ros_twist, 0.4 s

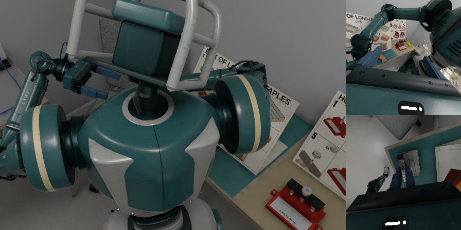R 459 -110 40, 10 3 -99, 42 -91 1, 12. L 338 66 372, -43 -88 -21, -90 38 23, 110. Base. Camera -458 65 1076, 66 -16 -73, -23 -97 0

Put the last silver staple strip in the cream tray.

right_twist: {linear: {x: 0.010, y: 0.005, z: -0.007}, angular: {x: 0.00, y: 0.00, z: 0.01}}
right_gripper: {position: 0.007}
left_twist: {linear: {x: 0.000, y: 0.000, z: 0.000}, angular: {x: 0.00, y: 0.00, z: 0.00}}
left_gripper: {position: 0.110}
cmd_vel: {linear: {x: 0.000, y: 0.000}, angular: {z: 0.000}}
